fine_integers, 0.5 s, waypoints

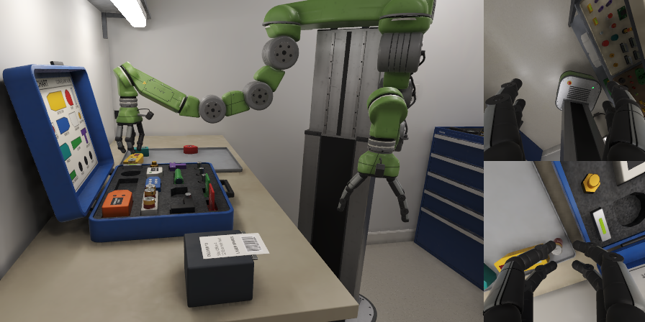R 437 -591 951, 0 0 -100, 93 37 0, 25, tips 19 -20 147, 18 21 147, -18 20 147, -18 -21 147. L 369 229 905, 0 0 -100, 19 -98 0, 126, tips 18 74 147, 18 -74 147, -18 -74 147, -18 74 147. Base. Camera 1199 364 1225, -82 -52 -26, -54 84 3
43744,-59079,95058,-17627,-25981,37,2506,1873,-2017,14690,1842,2089,14679,-1842,2011,14685,-1842,-2050,14656,36928,22891,90483,-31254,-3017,-10,12610,1842,7400,14657,1842,-7407,14654,-1842,-7406,14654,-1842,7408,14654,0,0,0

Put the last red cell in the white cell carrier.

42333,-60910,92909,-19163,-24900,99,2476,1873,-1994,14641,1842,2063,14680,-1842,1975,14648,-1842,-2038,14661,36961,22903,90468,-31247,-3018,-14,12610,1842,7400,14657,1842,-7407,14654,-1842,-7406,14654,-1842,7408,14654,-8,-10,-2
